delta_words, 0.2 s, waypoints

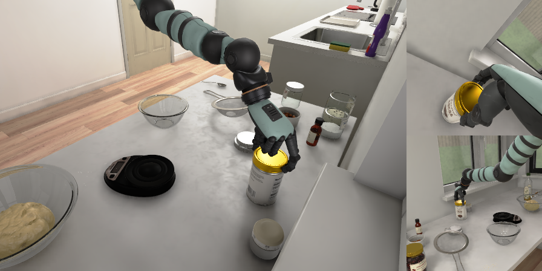R 180 367 468, 1 100 -1, 66 -1 -75, 76, tips 15 2 124, 25 93 126, 5 93 125, -12 43 56, -28 40 50. Base. Camera 495, 3 56 83, 100 -5 0

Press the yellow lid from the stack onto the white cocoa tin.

R left 7 down 18 away 7 tipaway 1 tipleft 1 close 15t503545493i498478500m500476497r500500500l500500500 B500500500
